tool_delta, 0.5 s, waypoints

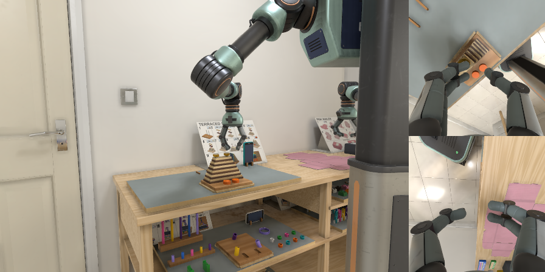R 697 134 1170, 0 100 0, -55 0 83, 35, tips 0 -26 130, 12 26 131, -12 25 131. L 119 150 1016, 0 100 1, 92 0 -39, 26, tips 0 23 146, 12 -21 147, -12 -21 146. Base. Camera 326, 0 10 99, 100 2 0

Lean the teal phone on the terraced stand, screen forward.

R500500500500500500501t500500500i500499500m500500500 L565500489500500584499t500500500i500500500m500500500 B500500500
